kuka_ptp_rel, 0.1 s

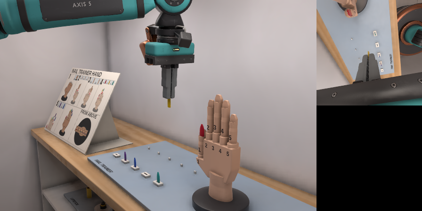R joints -5 -9 94 4 97 -117, 541 61 245, -4 7 -100, -84 -54 0, 2. Camera 525 -694 363, -1 98 -19, 100 1 -2

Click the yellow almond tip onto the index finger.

PTP_REL {A1 1.80, A2 1.48, A3 -2.42, A4 -0.06, A5 1.03, A6 -1.75}
GRIP(0.0)
